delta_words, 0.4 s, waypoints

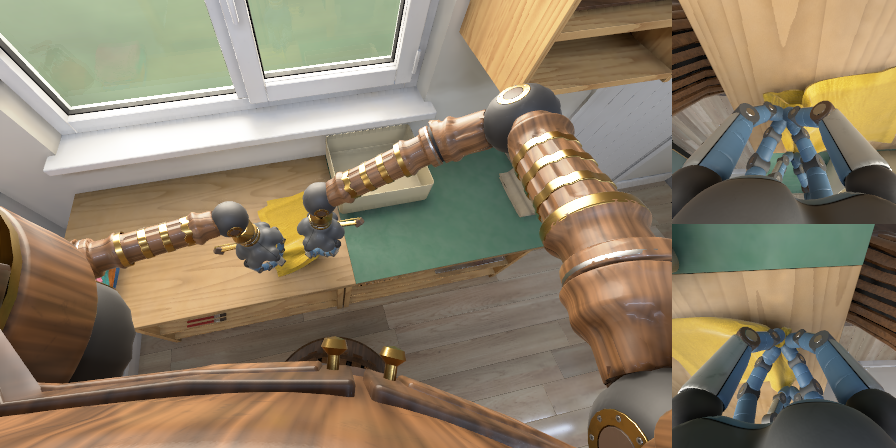R -46 876 379, -3 100 -1, -59 -2 -81, 2, tips 0 -12 179, 8 7 177, -5 10 178, -19 -1 173. L -185 875 341, 19 98 4, -79 13 60, 0, tips 0 9 175, 10 -1 177, -2 -7 179, -13 2 178. Base. Camera 1778, 0 88 47, 100 0 0

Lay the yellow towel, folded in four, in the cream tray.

R down 3 tipleft 2 close 2t500527482i468493475m505465473r521500487 L left 3 up 6 near 2 tipnear 1 ccw 1 tipleft 5 open 51t500527505i526501502m503471500r477498501 B500500500
